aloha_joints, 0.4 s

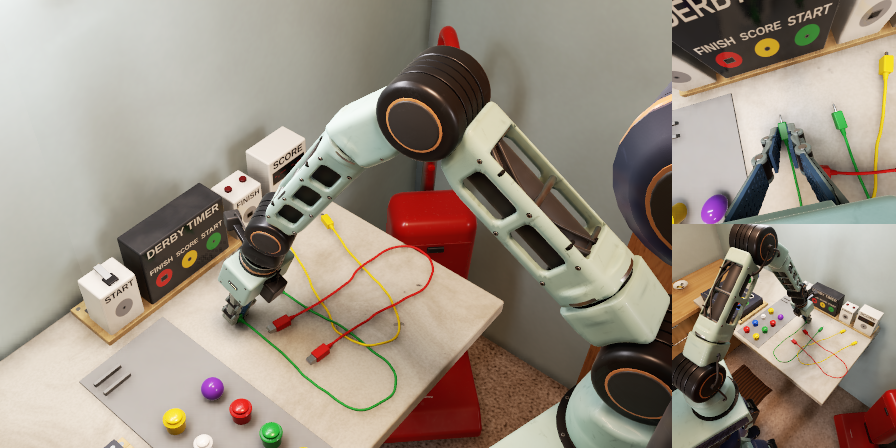R joints -25 46 0 102 -14 11 22, 579 241 28, 35 11 -93, 28 -96 -2, 13. Torso joints 420. Base. Camera -201 558 1035, 60 -39 -70, -55 -84 0
[-0.433, 0.811, 0.001, 1.778, -0.239, 0.184, 0.385, 0.09, 0.420, 0.000, 0.000, 0.000]

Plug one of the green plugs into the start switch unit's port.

[-0.472, 0.770, 0.002, 1.739, -0.225, 0.267, 0.403, 0.00, 0.420, 0.000, 0.000, 0.000]
